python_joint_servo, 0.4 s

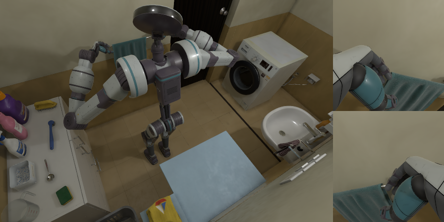R joints 5 71 11 135 71 -38 69, 548 -245 1186, 18 80 -57, 98 -16 8, 40, tips 21 28 153, 30 88 155, 6 88 154. L joints 22 51 2 138 64 -57 68, 550 175 1192, 15 -82 -55, -99 -12 -8, 40, tips 21 -28 153, 30 -88 154, 6 -88 154. Torso joints 534. Base. Camera -675 409 2055, 47 -33 -82, -49 -87 6
right.servo_j([0.085, 1.231, 0.185, 2.356, 1.242, -0.664, 1.207])
right.gripper.move(0.040)
right.move_thumb(0.021, 0.028, 0.153)
right.move_index(0.030, 0.088, 0.155)
right.move_middle(0.006, 0.088, 0.154)
left.servo_j([0.375, 0.882, 0.028, 2.402, 1.109, -1.000, 1.181])
left.gripper.move(0.040)
left.move_thumb(0.021, -0.028, 0.153)
left.move_index(0.030, -0.088, 0.154)
left.move_middle(0.006, -0.088, 0.154)
torso.move(0.534)
base.move(0.000, 0.000, 0.000)

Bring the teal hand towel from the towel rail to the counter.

right.servo_j([0.399, 1.302, -0.060, 2.333, 1.233, -0.742, 1.257])
right.move_thumb(0.021, 0.027, 0.153)
right.move_index(0.030, 0.088, 0.154)
right.move_middle(0.006, 0.089, 0.154)
left.servo_j([0.576, 0.871, -0.085, 2.375, 1.088, -1.132, 1.200])
left.move_thumb(0.022, -0.028, 0.153)
